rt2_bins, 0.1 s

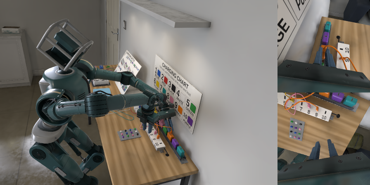R 500 -148 181, 6 9 -99, 79 -61 -1, 26. L 652 -8 81, 32 -64 -70, -93 -37 -10, 11. Base. Camera 440 -1056 910, 0 87 -49, 100 4 6

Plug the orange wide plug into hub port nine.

0 128 128 128 128 128 128 195 128 128 127 128 128 128 255 128 128 128
